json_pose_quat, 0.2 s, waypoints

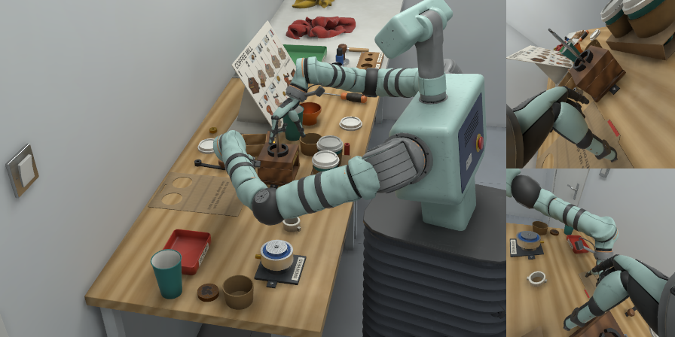R 462 -8 205, -23 21 -95, 67 74 0, 61, tips 13 -11 103, 13 89 104, 5 36 63. L 569 50 64, 0 0 -100, -23 97 0, 61, tips 12 10 103, 13 -89 104, 5 -37 62. Base. Camera -322 1490 1182, 44 -72 -54, -87 -48 -6
{"right": {"position": [0.462, -0.008, 0.205], "rotation": [0.148, -0.356, -0.921, -0.059], "gripper": 0.061, "thumb": [0.013, -0.011, 0.103], "index": [0.013, 0.089, 0.104], "middle": [0.005, 0.036, 0.063]}, "left": {"position": [0.569, 0.050, 0.064], "rotation": [0.000, -0.117, 0.993, 0.001], "gripper": 0.061, "thumb": [0.012, 0.010, 0.103], "index": [0.013, -0.089, 0.104], "middle": [0.005, -0.037, 0.062]}, "base": [0.000, 0.000, 0.000]}

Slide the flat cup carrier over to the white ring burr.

{"right": {"position": [0.462, -0.008, 0.206], "rotation": [0.148, -0.355, -0.921, -0.059]}, "left": {"position": [0.568, 0.050, 0.058], "rotation": [-0.001, -0.117, 0.993, -0.002]}}
